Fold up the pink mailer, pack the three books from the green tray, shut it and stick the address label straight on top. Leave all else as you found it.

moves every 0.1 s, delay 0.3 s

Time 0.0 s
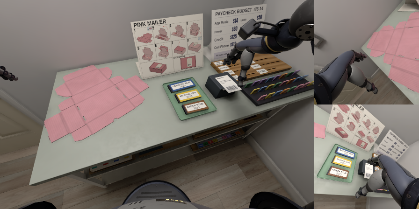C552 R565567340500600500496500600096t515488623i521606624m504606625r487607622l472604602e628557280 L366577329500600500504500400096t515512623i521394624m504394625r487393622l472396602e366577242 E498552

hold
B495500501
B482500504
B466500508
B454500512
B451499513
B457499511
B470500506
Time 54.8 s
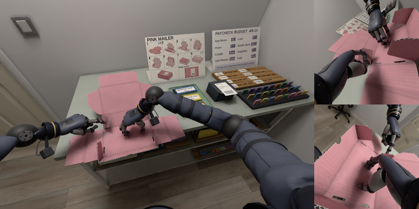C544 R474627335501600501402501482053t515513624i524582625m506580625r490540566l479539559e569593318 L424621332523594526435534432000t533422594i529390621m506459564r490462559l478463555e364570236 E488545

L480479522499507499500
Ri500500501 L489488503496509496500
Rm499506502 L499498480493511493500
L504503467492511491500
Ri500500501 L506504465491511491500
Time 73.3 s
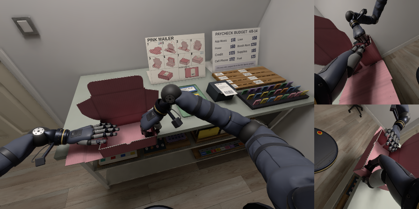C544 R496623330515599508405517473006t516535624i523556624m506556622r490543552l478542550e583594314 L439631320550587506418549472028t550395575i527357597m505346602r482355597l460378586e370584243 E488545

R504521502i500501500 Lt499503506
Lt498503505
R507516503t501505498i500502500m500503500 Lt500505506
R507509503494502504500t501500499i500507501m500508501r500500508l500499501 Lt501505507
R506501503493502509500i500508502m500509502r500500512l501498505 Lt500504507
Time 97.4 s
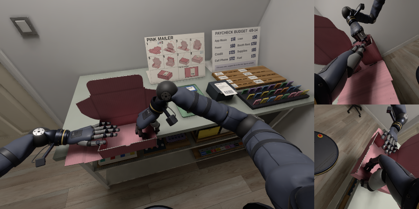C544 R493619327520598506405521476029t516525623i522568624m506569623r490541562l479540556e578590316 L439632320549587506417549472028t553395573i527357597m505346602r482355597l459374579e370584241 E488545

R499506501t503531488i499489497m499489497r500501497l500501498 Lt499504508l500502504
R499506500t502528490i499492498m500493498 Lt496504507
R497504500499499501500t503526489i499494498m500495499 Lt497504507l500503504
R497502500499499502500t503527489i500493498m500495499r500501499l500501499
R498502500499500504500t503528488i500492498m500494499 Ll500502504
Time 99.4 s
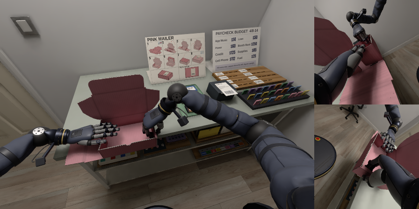C544 R497621328507600503404508474003t516539623i523558625m506558623r489544556l478542551e588592311 L439631320549587507417549473028t550395574i527357597m505346602r482355597l460377585e370584242 E488545

R501508502501501494500t501511496i499492497m500493496 Lt499503505l501503504
R502514502t501510496m500492496e502500500
R503519503t501510497i499493498m500494498e504503497 Lt501504505l500503503
R505523503t501512496i499496499m500498500 Ll499502502
R506525504t501512496i499497499m500499501 Lt502504505l499501500
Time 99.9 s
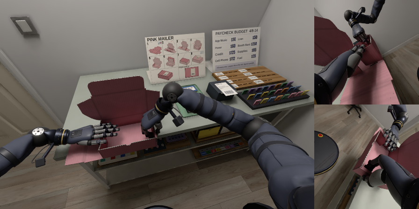C544 R497621328516599505404516475004t516539623i524558625m506558623r489543556l478542551e584591313 L439631320549587508417549473028t549394575i527357597m505346602r482355597l461377585e370584241 E488545

R507526504 Lt502504505l499502501
R508526503t500513496 L500516501l500501501
R508525503t500513496i500499500 Lt502504506l500502501
Lt503504506l500502501
Lt502504506
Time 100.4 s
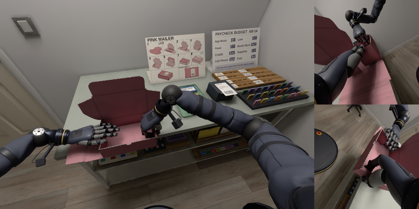C544 R497623330515598508405517475005t516535624i523556624m506556623r490543552l478542550e585591314 L439631320549587507417549472027t547394573i527357597m505346602r482355597l460378586e371584243 E488545

Rt500513496 Ll500500501
Ll500499500
R508521503 Lt502505507
R508516503494501502500 Ll500501502
R507510503494501504500
R506506503494502505500 Ll499501501
R505504502494502505500t500507498i500499500m500499500r500500502 Lt501504507l499501501
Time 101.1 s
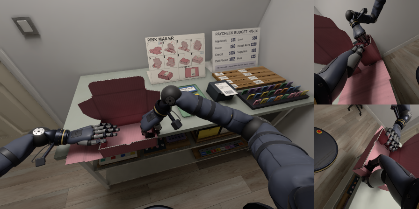C544 R497624330516598509405518475006t516535624i523556624m506556623r490542551l478542550e584591315 L439631320549587506417549472027t547393573i527357597m505346602r482355597l461378586e371584243 E488545

R503505502t500501500r500500499l500500499
R501505502t501499500i500501500m500501500r500500499 Lt500505507
R500505502t501499499 Ll499500501
R500504502t501501499i500500499m500500499r500499499
R500504501498501502500t501501500i500501500m500501500l500500501 Lt499504507l499501501
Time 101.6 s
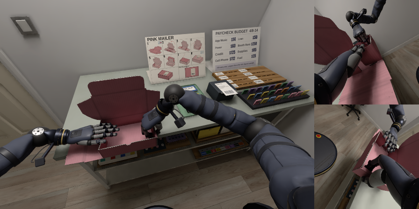C544 R497622328511599505404512474008t516535625i523558625m506557624r490543553l478542551e586591313 L439631320549587506417549473027t549394574i527357597m505346602r482355597l461377585e370584242 E488545

R499503501498501503500t500492500i500510501m500510501r500499504l501500501 Ll498501500
R499502501498501503500t500492500i500513501m500514502r500497510l501498505 Lt498503507
R499502501t499492499r500498511l502497505 Ll499502502
Rt499498500i500503500m500504501r500499513l501498506 Lt498504507
R500505502499500500500m500499500r500500511l501500503 Lt500505507
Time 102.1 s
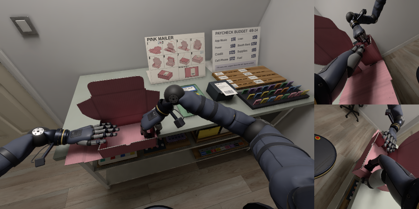C544 R496623328509600503404510475013t516531625i523559624m506558623r490543552l477542550e586592312 L439631320549587507417549473027t548394574i527357597m505346602r482355597l460376584e370584241 E488545

Rt500502500r500500510l500501503 Ll501501502
Rr500501509l501500502
Rm500499500 Lt500504507
hold
Rr500499502l500500501 Ll500501501
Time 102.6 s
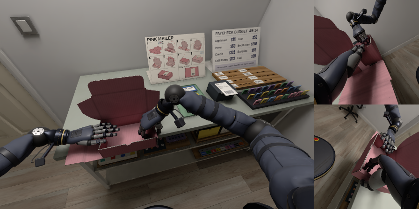C544 R495622328506600503403507475031t515524625i523570625m506570625r490540565l478539557e586593312 L439631320549587506417549473027t548394574i527357597m505346602r482355597l459377585e370584242 E488545

Rr500498500 Lt501505507
R500503503500501497500t500502500m500499500r500499496 Lt502506507
R499502502501501492500t500507498i500497499m500497499r500499495l500500499 Ll500502502
R498501502502500489500t501512497i500494499m500495498r500500495l501500497 Lt503506507
R497499502503500488500t501512497m500494498 Ll499502502
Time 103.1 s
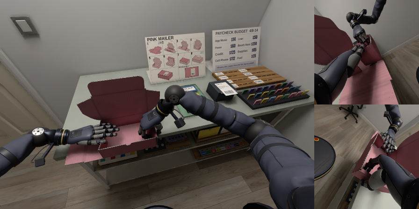C544 R495622328507600502404507475029t515525624i523570625m506569625r490541572l479539560e586593312 L439631320549587507417549473027t549394574i527357597m505346602r482355597l460377585e370584241 E488545

R497499501503500489500t501519494i499492498m499491497r500500497l501500497 Lt502505507
R499499501502500492500t503528489i498488496m499488495r500500497 Lt501505507
R500500502501500495500t503528488i499489496r500500497l500500498 Lt500505507l499501501
R500500502501500496500t503528488i499491497m500492497r500500497l500500498
R501499502500500500500t503527488i500494499m500496500r500500497l500500498 Lt499504507
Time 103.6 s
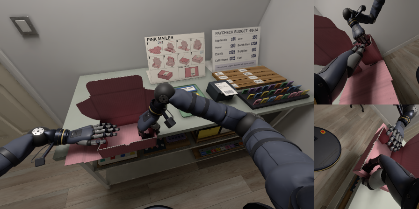C544 R495622328526596507407527476015t516532623i523562624m506562623r490540565l479539556e579589316 L439631320549587506417549472028t551395574i527357597m505346602r482355597l461378586e370584241 E488545

R502498503498501507500t503527488m500495500r500500497l500501498 Ll499501501
R504498503497501512500t502528487i499492498m500493498r500500497l500501498
R506498504496501515500t502530486i499491497m500492497r500500497l500501498 Lt499504507
R507498505497501512500m500492497r500500497
R504498505498502507500m500494498r500500497l500501499
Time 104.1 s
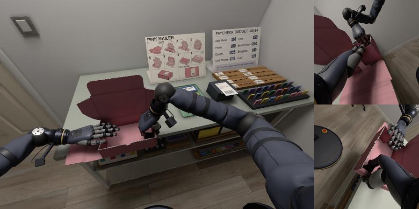C544 R497622328527596507407528475005t516536622i523556623m506556622r490543564l479539554e580589317 L439631320549587506417549472028t550394574i527357597m505346602r482355597l460378585e370584241 E488545

Rt503531485l500501499
Rr500499496
R501501503m499494497l500501499 Lt501505507
R501506503
R502511503
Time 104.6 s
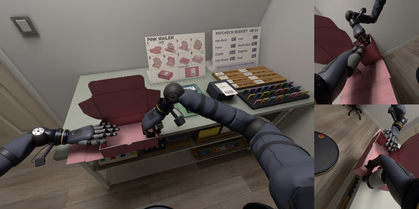C544 R498622328514599504405514474004t516536623i523555623m507555622r489547565l478541551e586591313 L439631320549587506417549472027t548394574i527357597m505346602r482355597l460378585e370584241 E488545

R502513502
R503517503 Ll500501502
R504520504t504530486i498492497m499492496
R504523504 Lt501504506
R505524504 Ll501502503
